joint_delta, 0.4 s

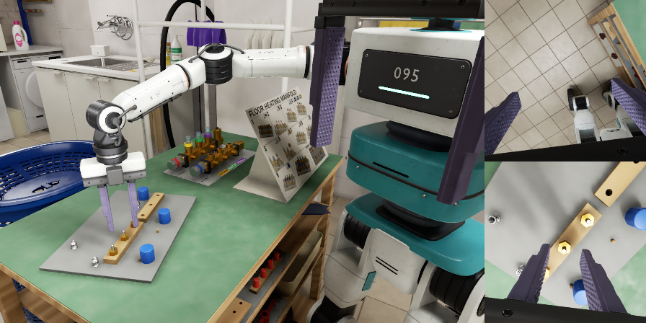R joints 91 36 -112 51 -76 74 -65, 597 -360 869, 0 0 -100, -98 21 0, 43. L joints 116 32 -82 79 -71 115 -127, 474 183 1207, 0 0 -100, 0 -100 0, 128. Torso joints 388. Base. Camera 737 354 1328, -51 -76 -41, -83 55 1

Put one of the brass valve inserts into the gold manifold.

R494496501490501497495500 L500500500500500500500500 B500500500
